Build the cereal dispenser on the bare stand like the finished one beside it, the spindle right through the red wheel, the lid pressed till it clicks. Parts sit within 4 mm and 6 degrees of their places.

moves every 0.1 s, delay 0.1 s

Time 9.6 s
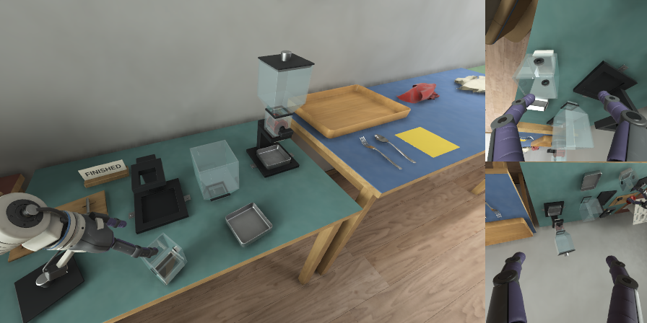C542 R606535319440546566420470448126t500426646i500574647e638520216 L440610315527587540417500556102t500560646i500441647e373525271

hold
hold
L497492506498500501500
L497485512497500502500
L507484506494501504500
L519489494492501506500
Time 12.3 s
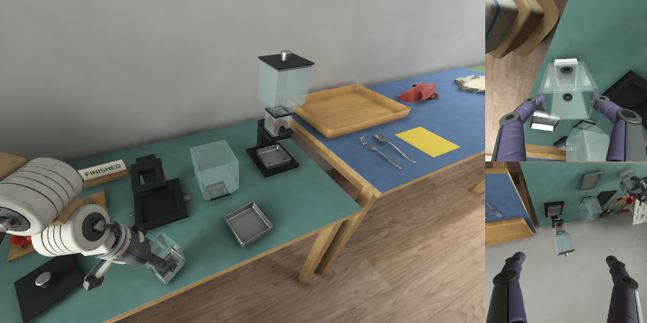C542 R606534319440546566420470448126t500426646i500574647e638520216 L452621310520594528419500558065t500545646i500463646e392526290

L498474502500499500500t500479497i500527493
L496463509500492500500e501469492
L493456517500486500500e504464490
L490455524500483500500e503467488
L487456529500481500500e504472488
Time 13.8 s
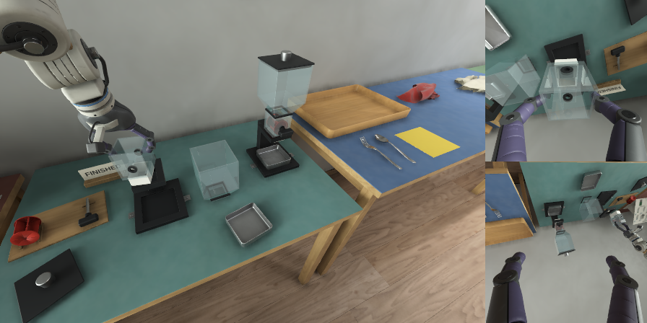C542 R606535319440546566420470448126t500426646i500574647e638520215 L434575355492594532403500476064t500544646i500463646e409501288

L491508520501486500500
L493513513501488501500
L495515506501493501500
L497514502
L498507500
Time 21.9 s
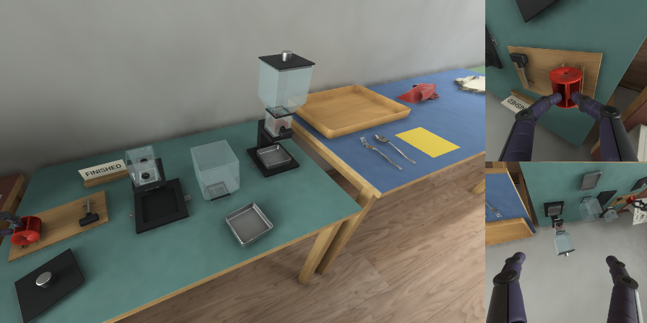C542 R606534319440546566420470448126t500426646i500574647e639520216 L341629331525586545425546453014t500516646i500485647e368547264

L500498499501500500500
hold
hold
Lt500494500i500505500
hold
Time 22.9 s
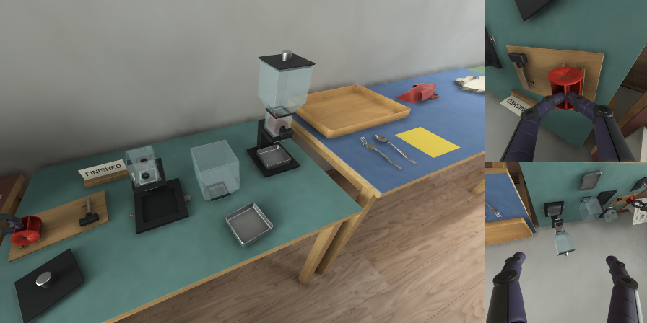C542 R606534319440546566420470448126t500426646i500574647e639520216 L341629332525585546425547454000t500507647i500491648e368548264

L504488503499500501500t500483490i500526484
L509477508499501502500t500476485i500534476
L519467516498501504500t500477486i500533478
L528463523497502506500i500533478
L534461525497502506500
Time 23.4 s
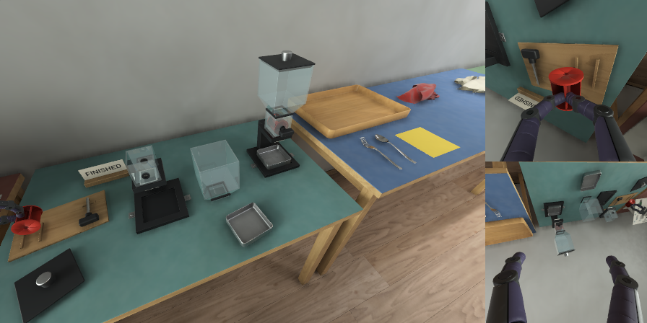C542 R606534319440546566420470448126t500426646i500574647e639520216 L348617339520588543422541454000t500506645i500493646e368538265

L535463524497502506500
L537463523497502505500
L538464522497502505500
L540465520497502505500
L541465518497501505500
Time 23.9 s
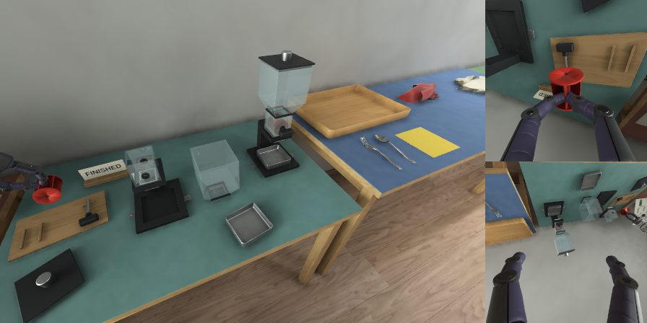C542 R606534319440546566420470448126t500426646i500574647e639520216 L365600350513591539417531454000t500506645i500493646e372528270

L542465516498501505500
L544466515498502505500
L545467514497502505500
L546468512497502505500e536474523
L547469510497502505500
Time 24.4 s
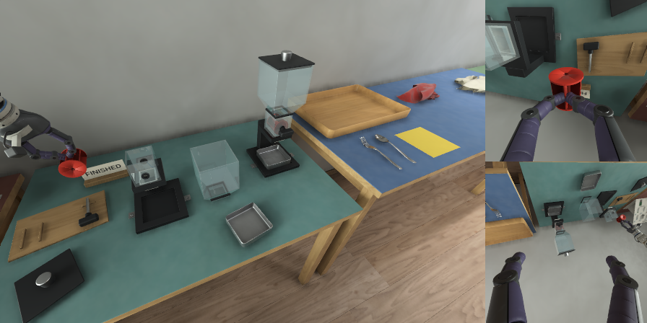C542 R606535319440546566420470448126t500426646i500574647e639520215 L390582359504594533413520456000t500506645i500493646e387514282

L547470507497502505500
L548473505497501505500e544479516
L549476504497501505500e548480514
L549479501497502505500e551483513
L548483499497502506500e552488510
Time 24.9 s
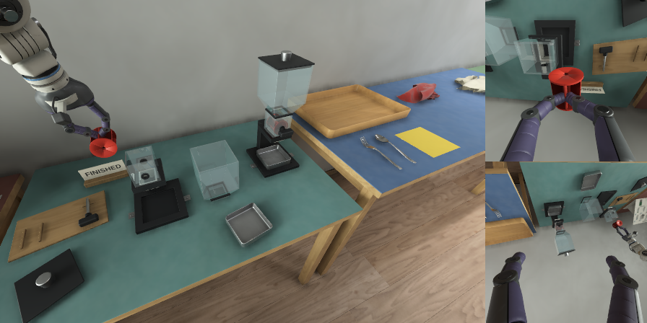C542 R606535319440546566420470448126t500426646i500574647e638520215 L413569363497596529410510457000t500506645i500493646e405505289

L542494497497502506500e546494508
L534503496497502505500e536498506
L520510496498502503500e519502504
L509512497
L501508497500500500500
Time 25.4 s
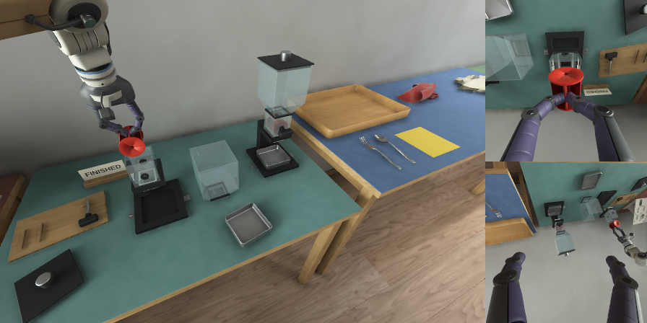C542 R606535319440546566420470448126t500426646i500574647e638520215 L431569362489596524408500460000t500506645i500493646e424501292

hold
hold
hold
L499499499
hold
hold
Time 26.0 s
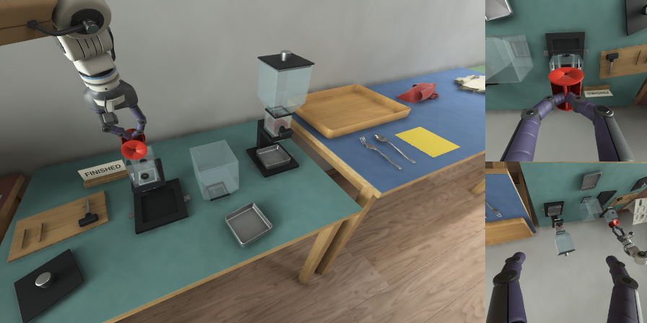C542 R606535319440546566420470448126t500426646i500574647e638520215 L431571362489596524408500460000t500506645i500493646e423502292

hold
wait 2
L498499497
Lt500478487i500534477
L498499497
hold
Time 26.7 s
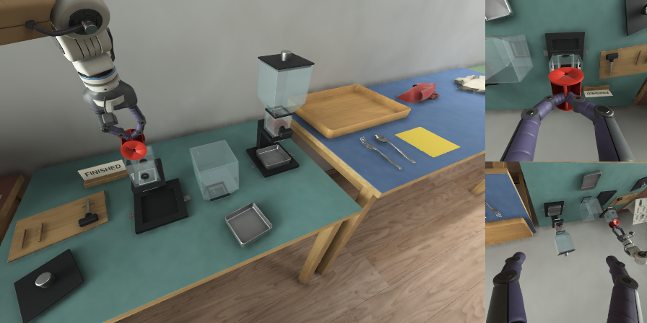C542 R606535319440546566420470448126t500426646i500574647e638520215 L431571362489596524408500460000t500506645i500493646e423502292

hold
L498503499500501499500
L498507499500502498500
L498510499
L499512499
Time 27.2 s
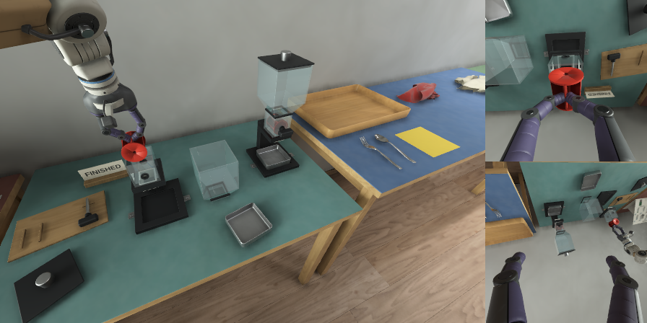C542 R606535319440546566420470448126t500426646i500574647e638520215 L431573362491597524408501461000t500506645i500493646e421502292

L499517498501500499500
L500522498
L499524498
L499523499
L499519499
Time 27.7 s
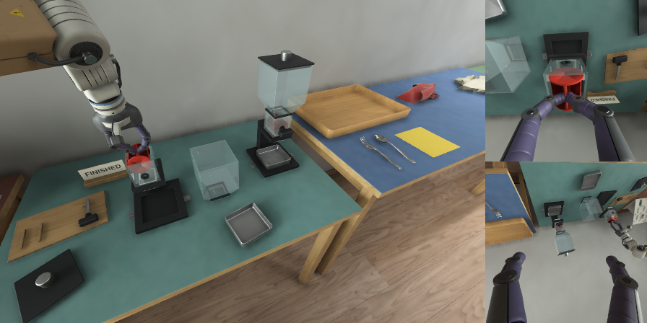C542 R606535319440546566420470448126t500426646i500574647e638520215 L431585362492597525408502461000t500506645i500493646e416509294

L499513498500500500500
L499506498
hold
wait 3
L499498499t500489494i500519490
L499497499t500499500i500501500
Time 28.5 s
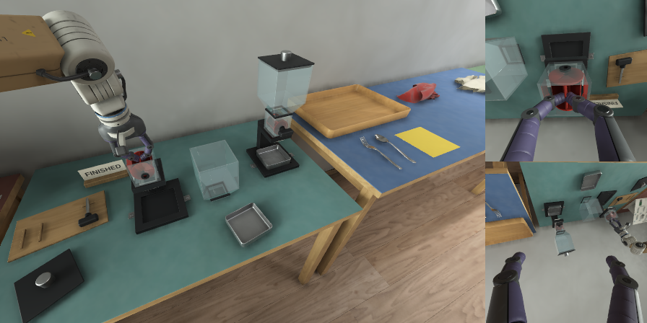C542 R606535319440546566420470448126t500426646i500574647e638520215 L431589362492597525408502461000t500506645i500493646e415511295

L499495499t500502500i500498500
L499494498t500504500i500496500
L499493498t500510499i500490499
L499493499t500522499i500477499
L499493499t500520500i500481500
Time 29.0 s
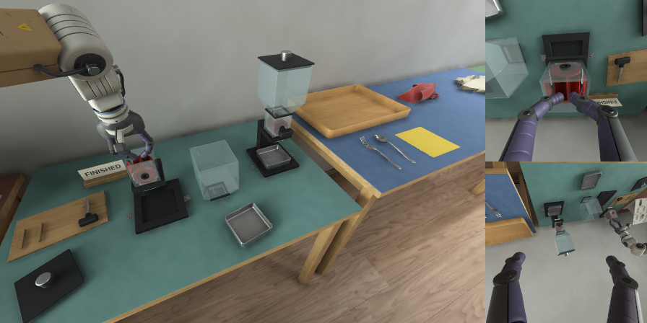C542 R606535319440546566420470448126t500426646i500574647e638520215 L431587362492597525408502461011t500514646i500486646e415510295

L499493498t500513500
L499493498t500507501i500492501
L500492499t500506501i500491501
L502494501t500505501i500495501
L505496503500499501500t500502501i500499501
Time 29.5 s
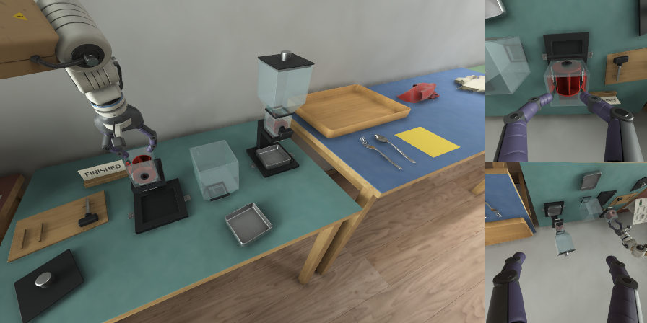C542 R606535319440546566420470448126t500426646i500574647e638520215 L431583362492597525408502461046t500532646i500469646e417508294

L508499504499499502500t500499500i500501500
L508500504
hold
L500499499
hold
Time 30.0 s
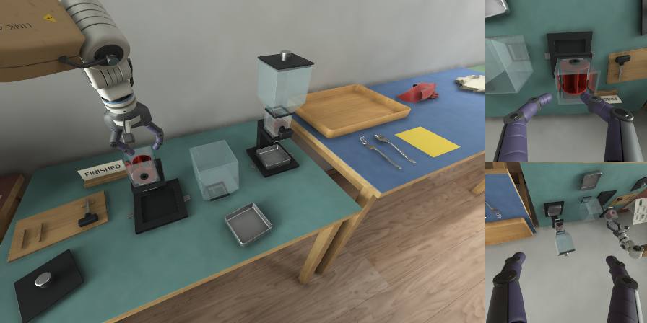C542 R606535319440546566420470448126t500426646i500574647e638520215 L434584364490597524408500461045t500531646i500470646e423509296

hold
hold
L489498494
L480496490
L477496488
L482498490
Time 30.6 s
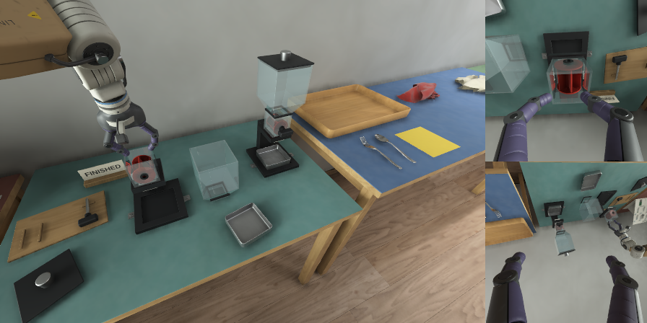C542 R606535319440546566420470448126t500426646i500574647e638520215 L430583362490597524408500460045t500531646i500470646e419508295

L490508494
R500499499 L496519498
L497522499500499500500e498510504
L497519498
L495509496
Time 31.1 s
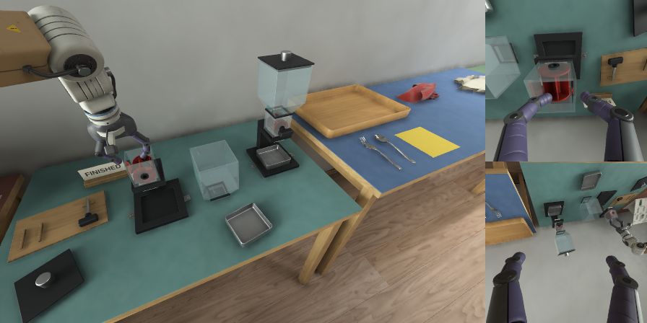C542 R606535319440546566420470448126t500426646i500574647e638520215 L426589360490597524408500460045t500531646i500470646e413510294

L493503495
L493499496
L496499497
hold
hold
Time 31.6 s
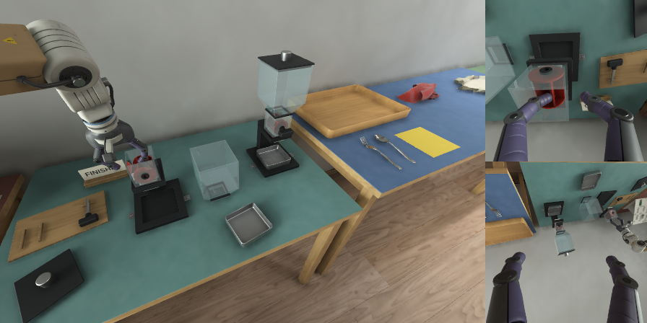C542 R606535319440546566420470448126t500426646i500574647e638520215 L423592359490597524408500460045t500531646i500470646e410511294

L498498498
L497499498
L496499498
hold
hold
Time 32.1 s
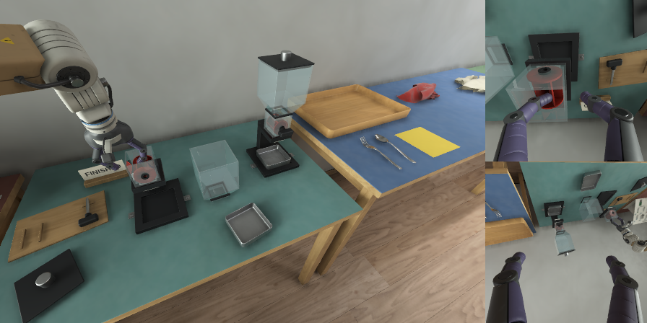C542 R606535319440546566420470448126t500426646i500574647e638520215 L423592359490597524408500460045t500531646i500470646e409511293

hold
L500487499t500512500i500488500
L500475499t500520500i500480500
L492467495502499501500i500482500
L481468489504498502500
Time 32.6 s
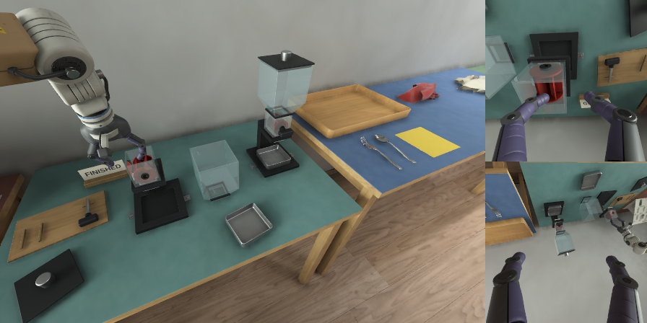C542 R606535319440546566420470448126t500426646i500574647e638520215 L423587359490597524408500460063t500541646i500461647e410509292

L468483483505496503500t500503500
L459503481505496503500e464498480
L458520481505496502500e463507482
L462530482505497502500
L467537484504497502500
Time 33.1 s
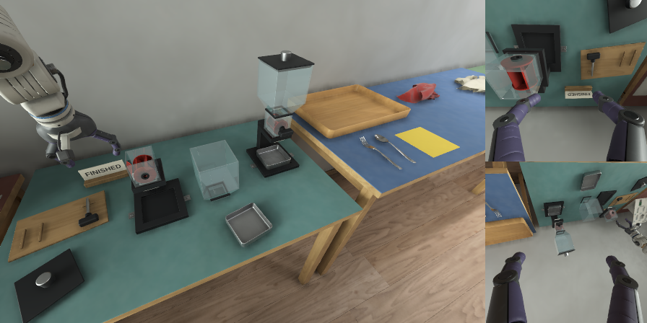C542 R606535319440546566420470448126t500426646i500574647e638520216 L404585351483593532411500454084t500551646i500450647e391507281

L471540486504498502500e472531493
L473543488503498502500e473539494
L475544490503498502500
L476545491504497501500
L479545492504498501500e486533494
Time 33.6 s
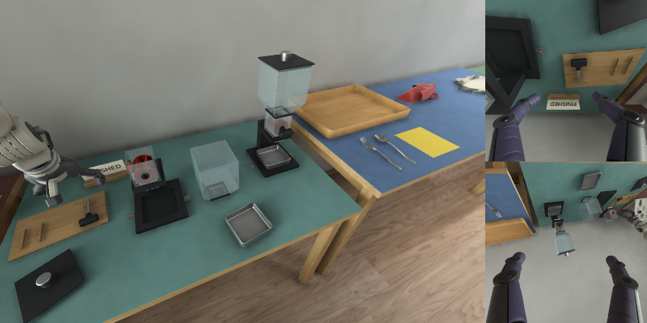C542 R606535319440546566420470448126t500426646i500574647e639520216 L390608345478590537413499450084t500551646i500450647e378524277

L482544493503498501500e490532496
L485541495503498501500
L489531497
L494520499501500501500
L497510499501500501500
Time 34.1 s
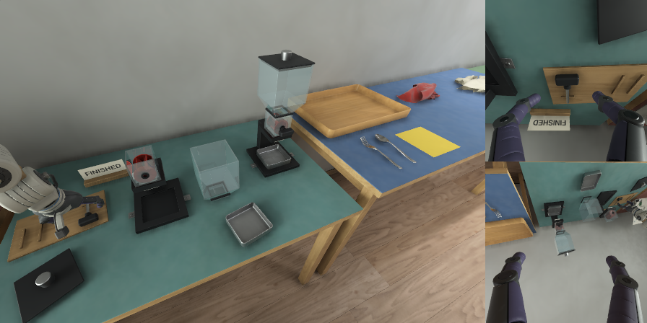C542 R606534319440546566420470448126t500426646i500574647e639520216 L382627342476588540415500447084t500551646i500450647e375535275

hold
hold
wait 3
L500498500
L501498501
hold
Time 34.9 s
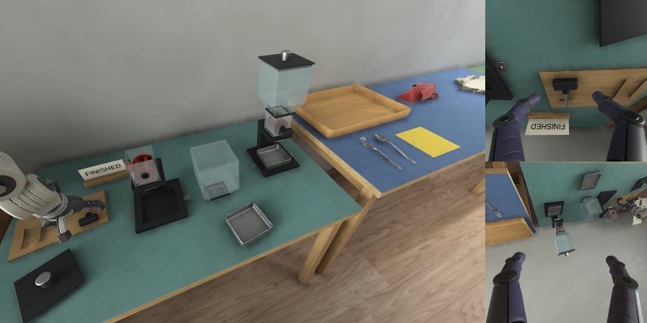C542 R606534319440546566420470448126t500426646i500574647e639520216 L382630343475588540415500447084t500551646i500450647e375537276

hold
hold
L497510501t500486500i500512500
L495520504500501499500
L495522505i500512500e504517504
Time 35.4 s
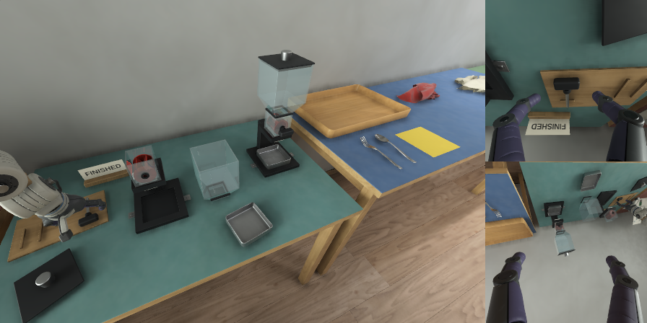C542 R606534319440546566420470448126t500426646i500574647e638520216 L381631343475588540415500447079t500548646i500452647e376538277

L497518504t500490500i500512500e504517503
L498509502t500500499i500502500
L499502500t500494499i500509499
Lt500495500i500505500
Lt500496500
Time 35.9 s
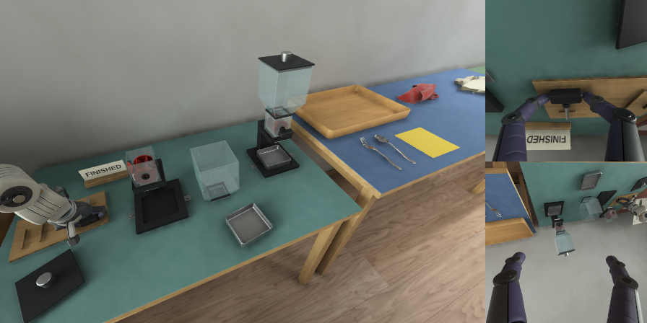C542 R606535319440546566420470448126t500426646i500574647e639520216 L380640346476588541414500448052t500535646i500466647e377544278

L500497499t500496500i500508499
L503489496t500489497i500520495
L509480491t500481494i500530490
L520477482500501500500t500480494
L531476475500502500500t500479494i500530490
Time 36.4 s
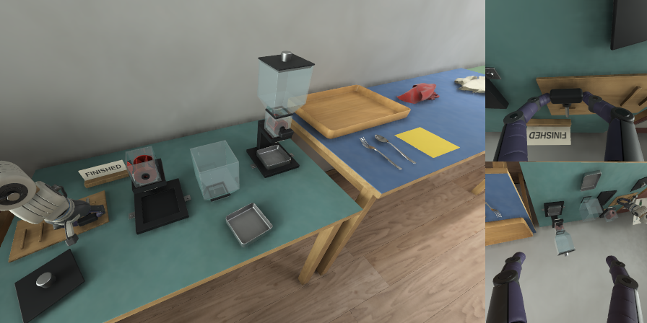C542 R606535319440546566420470448126t500426646i500574647e639520215 L383635343476588541414501448046t500532646i500469646e375541275

L537477472500502500500
L540478471499502500500e507487509
L542479471499502500500e514485516
L543479472499502500500e520485522
L543478475499502500500e530475526
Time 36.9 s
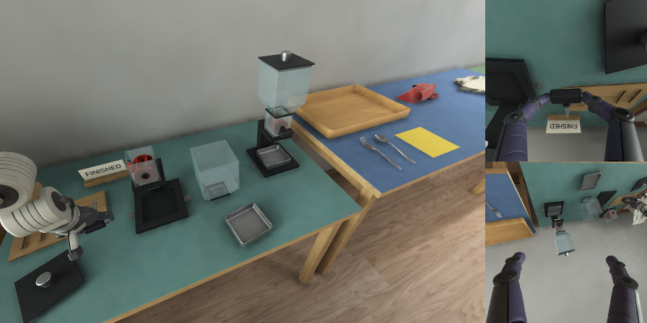C542 R606535319440546566420470448126t500426646i500574647e639520216 L402624330478588542412501452046t500531646i500469646e377535278

L545477476500502500500e541463530
L543477478499502500500e551458528
L544476480499502500500e559456523
L544476484499502500500e560459515
L545475489499502500500e559461507
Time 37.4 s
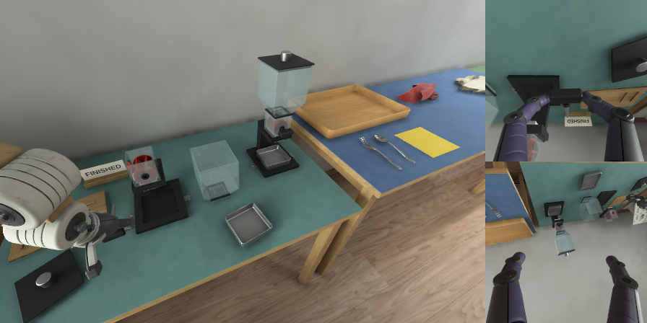C542 R606535319440546566420470448126t500426646i500574647e638520216 L425612319480588543410501456046t500531646i500469646e399517291

L543473498499503500500e549464498
L539474507499503500500
L527479518499503500500
L512486524
L502492522500501499500
